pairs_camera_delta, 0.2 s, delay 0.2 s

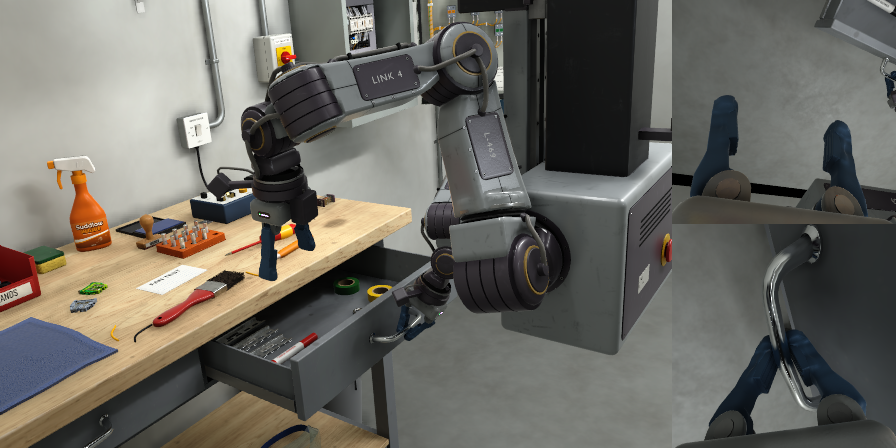R 137 206 1259, -40 81 44, -73 -57 38, 2. L -64 42 859, 6 89 45, 53 -41 74, 72. Base. Camera 666, -9 -94 -33

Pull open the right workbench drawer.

R: position x=+1 y=-4 z=-3 rotation rx=+0.1 ry=+0.2 rz=-0.5 grip=+18 | L: position x=+0 y=+0 z=+0 | base forward=+0 left=+0 turn_left=+0.0
